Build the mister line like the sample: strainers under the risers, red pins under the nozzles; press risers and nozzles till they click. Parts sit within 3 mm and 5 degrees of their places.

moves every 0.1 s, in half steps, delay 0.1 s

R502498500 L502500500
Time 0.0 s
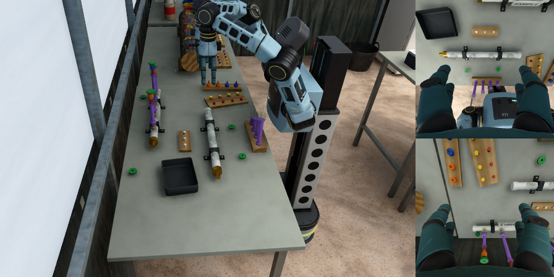C537 R497657625500600500509500400112t519434631i519566631m481566631r481434631e555624670 L503640542500600500491500600111t519566631i519434631m481434631r481566631e568618518

R502496500 L502496500
R502488500e498490500 L502488500e498490502
R502476498e498478500 L502476498e498478500
R502464498e498462500 L504462499e498462498
R502452498e498452498 L504450499e498454500
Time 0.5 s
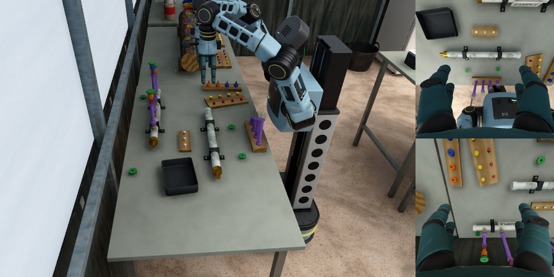C537 R497654625500600500509500400112t519434631i519566631m481566631r481434631e555621670 L503638542500600500491500600111t519566631i519434631m481434631r481566631e568615518

R502440500e499446496 L504440499e495450505
R502434500e497446493 L502436500e493450507
R502438500e499446496 L502440500e493450505
R502444498e498448498 L502444500e495448503
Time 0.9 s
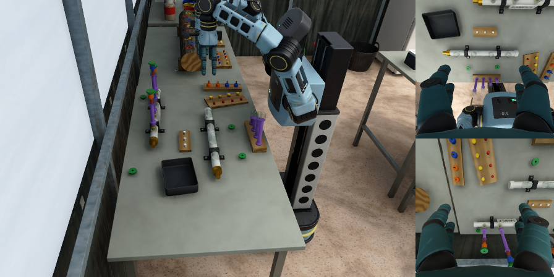C537 R497646625500600500508500400112t519434631i519566631m481566631r481434631e555614670 L503629542500600500491500600111t519566631i519434631m481434631r481566631e568608519

R502446498e498448500 L502446498e498448502
R504446499e498448500 L502446498e498448502
R504448501e498448500 L502448498e498448500
R504446501e498448500 L502446500e498448502
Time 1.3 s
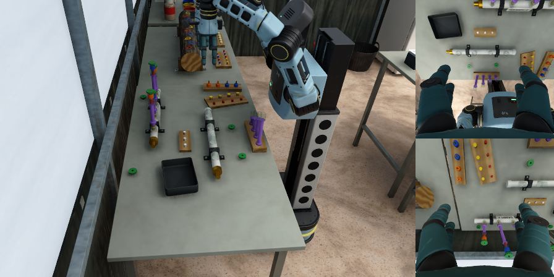C537 R497636625500600500509500400112t519434631i519566631m481566631r481434631e555605670 L503619542500600500491500600111t519566631i519434631m481434631r481566631e568599519

R502444500e498446498 L502446500e498448502
R502444500e498446498 L502444500e496448501
R502444500e498446498 L502444500e496448501
R502446498e498446500 L504444499e498448500
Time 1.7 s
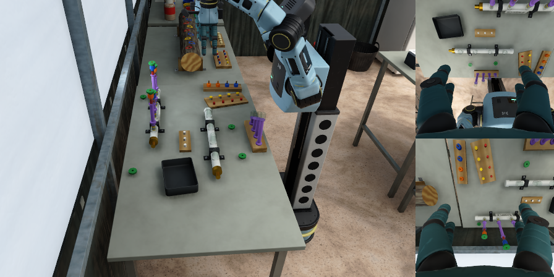C537 R497626625500600500509500400112t519434631i519566631m481566631r481434631e555593670 L503609542500600500491500600111t519566631i519434631m481434631r481566631e567588519

R502446498e498448500 L504446499e498446500
R502446498e498448500 L504446499e498446500
R502446500e498448500 L502448498e498448500
R502446500e498448500 L502448500e498448502
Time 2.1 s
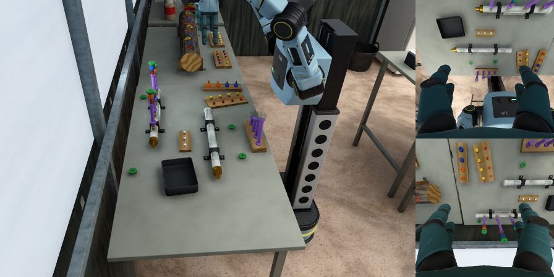C537 R497618625500600500509500400112t519434631i519566631m481566631r481434631e555586670 L503601542500600500491500600111t519566631i519434631m481434631r481566631e568581519

R502448500e498448500 L502448500e498448502
R504450499e498448500 L502450500e498448500
R504456499e500448502 L504456499e501446496
R504466499e499458504 L504468499e503456494
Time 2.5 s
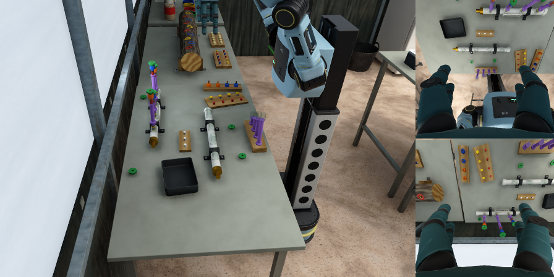C537 R497609625500600500509500400112t519434631i519566631m481566631r481434631e555577670 L503592542500600500491500600111t519566631i519434631m481434631r481566631e568572519

L504480499
R502492500
L502496500
hold
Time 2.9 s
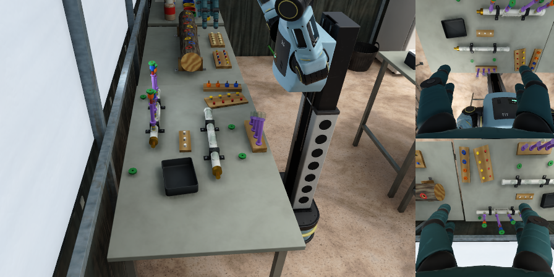C537 R498605625500600500509500400112t519434631i519566631m481566631r481434631e555572670 L503588542500600500491500600111t519566631i519434631m481434631r481566631e568566518

hold
hold
hold
B494497507
B482491521
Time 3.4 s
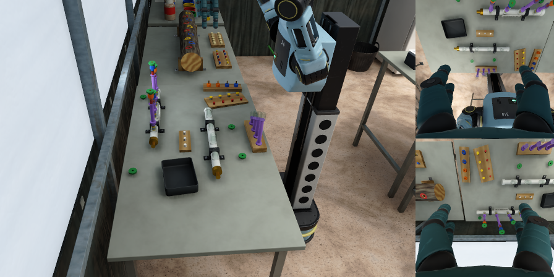C537 R497605625500600500509500400112t519434631i519566631m481566631r481434631e555572670 L503588542500600500491500600111t519566631i519434631m481434631r481566631e568566518

B468484538
B457479550
B452476557
B452476556
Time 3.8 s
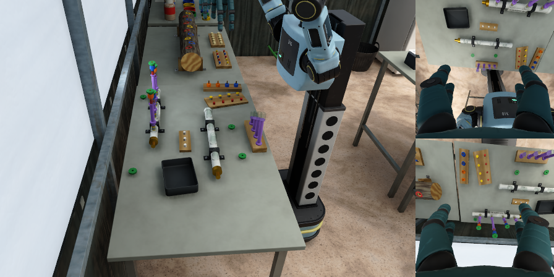C537 R505605620500600500518500402112t519434631i519566631m481566631r481434631e559572672 L519588538500600500481500598111t519566631i519434631m481434631r481566631e588566521

B458479549
B468484537
B483491521
hold
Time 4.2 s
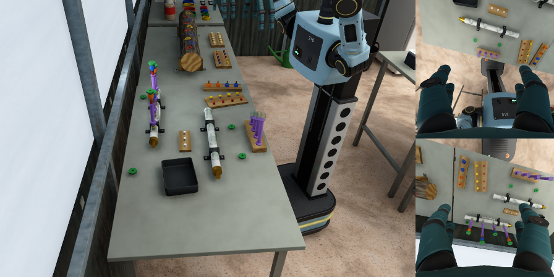C537 R521605616500600500534500406112t519434631i519566631m481566631r481434631e564572674 L548588538500600500466500594111t519566631i519434631m481434631r481566631e616567531

hold
hold
hold
hold
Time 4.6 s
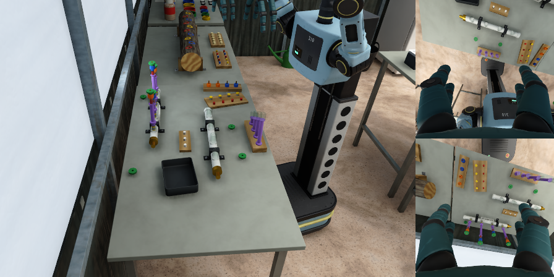C537 R519606615500600500534500406112t519434631i519566631m481566631r481434631e564572674 L546589536500600500466500594111t519566631i519434631m481434631r481566631e616567531

hold
hold
hold
hold
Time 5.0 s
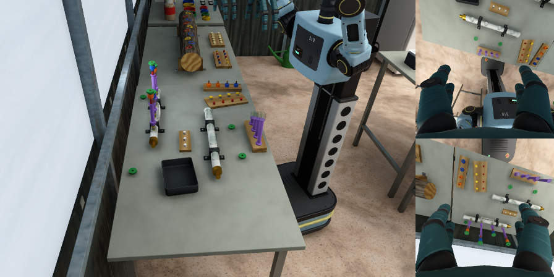C537 R520605616500600500534500406112t519434631i519566631m481566631r481434631e564572674 L548588537500600500466500594111t519566631i519434631m481434631r481566631e616566531

hold
hold
hold
R505506507500496502500t500512500i500488500m500488500r500512500 L506504501500502500500t500488500i500512500m500512500r500488500
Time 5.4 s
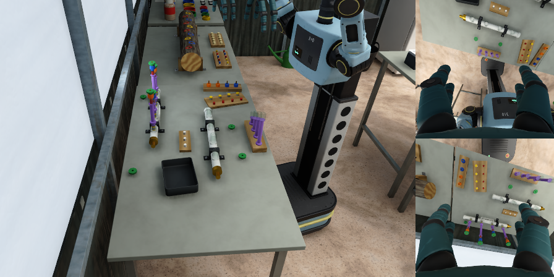C537 R520605615500600500534500406112t519434631i519566631m481566631r481434631e564572674 L547588537500600500466500594111t519566631i519434631m481434631r481566631e616566531

R504518511500490502500e490514523 L504514499500504500500e503504484
R507542516497482506500t500511500i500489500m500489500r500511500e480530545 L509530497500508500500t500489500i500511500m500511500r500489500e510506467
R513564519497474508500t500510499i500490499m500490499r500510499e473546562 L513546496500512500500t500489499i500510499m500510499r500489499e517510452
R517586519494466511500t500511500i500490500m500490500r500510500e477552573 L517566495500518500500t500489500i500511500m500511500r500489500e522518437
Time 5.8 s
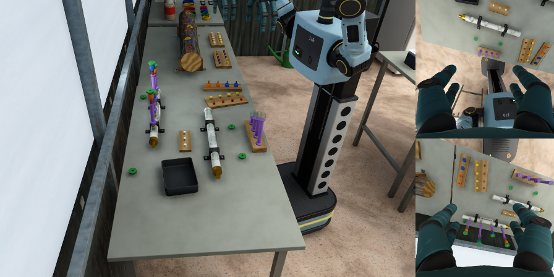C537 R521610617498600499540500408090t519447631i519554632m481554632r481446632e562576681 L548591537500600500469500595090t519553631i519446631m481446631r481554631e618567526

R520602522494460513500t500511500i500489500m500489500r500511500e478564577 L521580494500522500500t500489500i500511500m500511500r500489500e520528422
R522612522492456513500t500512500i500489500m500489500r500511500e480572580 L526594492500526500500t500488500i500512500m500512500r500488500e516542411
R523616520490456512500t500511500i500489500m500489500r500511500 L526602492500528500500t500488500i500511500m500511500r500489500e511554406
R523618520490454512500t500512500i500489500m500489500r500511500 L528604491502530500500t500488500i500511500m500511500r500489500e513552417
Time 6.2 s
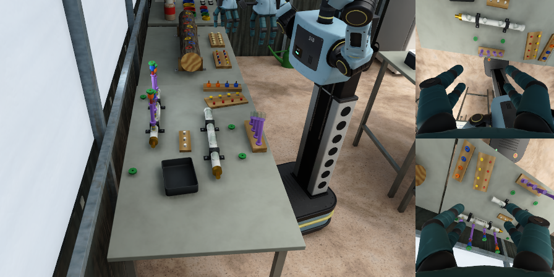C537 R523625620492600495557500418067t519460631i519543631m481543631r481457631e559584691 L550603536501600500479500598066t519540631i519458631m481458631r481542631e621571516

R524620523490454512500t500512500i500488500m500488500r500512500 L528604491502530500500t500495500i500512500m500512500r500488500
R526620523488454510500t500510500i500488500m500488500r500512500 L532604492502528500500t500495500i500505500m500505500r500495500
R528622525486456508500i500493500m500493500r500507500 L534604492500528500500t500496500i500505500m500505500r500495500e516548444
R530622526486456508500i500494500m500494500r500506500e515600562 L534604492500528500500t500495499i500506499m500506499r500494499e512556443
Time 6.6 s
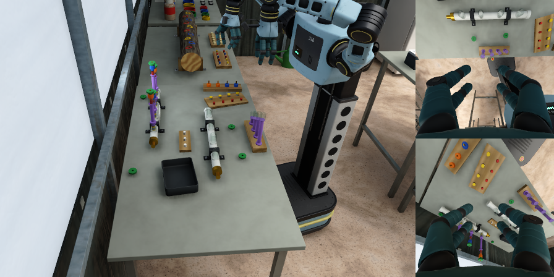C537 R527648624488598485579500439036t519475631i519528632m481528632r481472632e559601706 L555624534500600500498500600043t519529631i519470631m481470631r481530631e625581501

R532624526486454508500t500504499i500494499m500494499r500506499e524604559 L532604490500530500500t500488497i500519495m500519495r500481495e511554449
R534624526486454508500t500509497i500487496m500487496r500513496e532606557 L532604490500530500500t500496499i500506499m500506499r500494499e514550458
R538624527486454508500t500499500i500498500m500498500r500502500e546600551 L532604490500530500500t500503501i500497501m500497501r500503501e515544464
R542624528485456505500t500497501e555590546 L530602491500528500500e512542470
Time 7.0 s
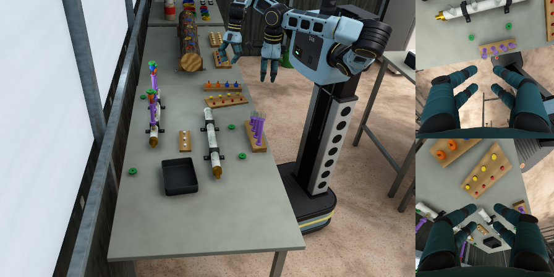C537 R531667628489596475591500459024t519481630i519521631m481521631r481479631e563615714 L560639532500600500514500599022t519520629i519481629m481481629r481518629e626588495

R544624528485456503500 L526600492500528500500e507540473
R546620529487458504500 L519592493502526500500e502536478
R546612527487460504500 L513582494502522500500e496538479
R543598522489466502500i500501500m500501500r500499500e538520515 L509570496500518500500e493540481
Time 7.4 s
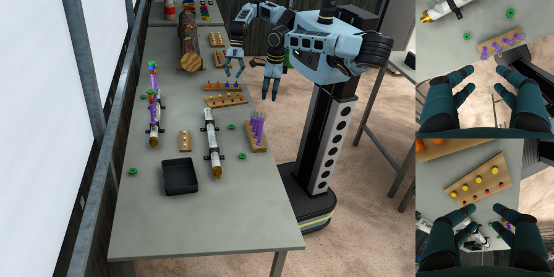C537 R538688632495593464599500484028t519478631i519522631m481522631r481478631e572628721 L564657531500600500530500596036t519526631i519474631m481474631r481526631e628594490

R538582517492472501500e521506508 L507558497500516500500e491536484
R528564513494478501500e508500503 L504546499500512500500
R521550510494482501500 L502536498500510500500
R513534506496488499500 L502526498500508502500
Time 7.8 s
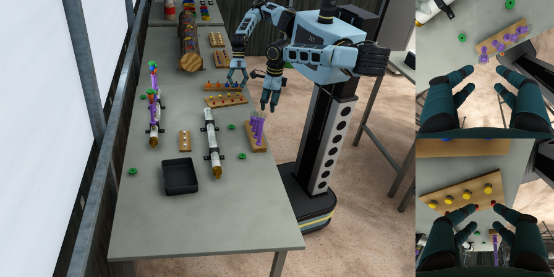C537 R544703635501591458600500502029t519478631i519522631m481522631r481478631e578631723 L565668531500600500539500592036t519526631i519474631m481474631r481526631e627600487

R509522504498492500500 L504518499
R506512501 L502510498
hold
hold
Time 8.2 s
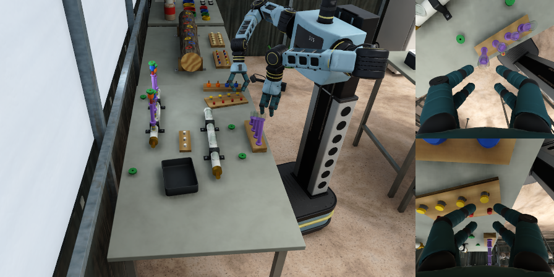C537 R546708636503590456600500508029t519478631i519522631m481522631r481478631e577631723 L565671530500600500542500591036t519526631i519474631m481474631r481526631e626602486

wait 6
R502498498 L504498501
hold
hold
R502498500
hold
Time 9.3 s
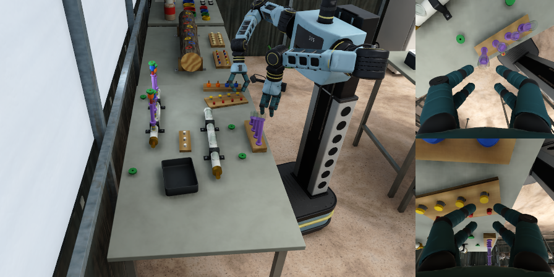C537 R546708636504590456600500509029t519478631i519522631m481522631r481478631e577631723 L565672530500600500542500591036t519526631i519474631m481474631r481526631e626602486

hold
R502510500
R500520500
R500528500
R500526500t500505500i500494500m500494500r500506500
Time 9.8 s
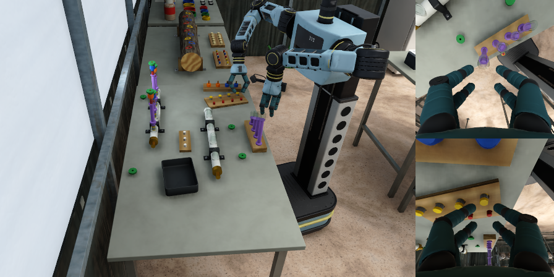C537 R546710636504590457600500509029t519478631i519522631m481522631r481478631e576631723 L565672530500600500542500591036t519526631i519474631m481474631r481526631e626602486

R500518500
R502510500t500505500i500494500m500494500r500506500
Rt500501499i500498499m500498499r500502499
Rt500508497i500487495m500487495r500513495
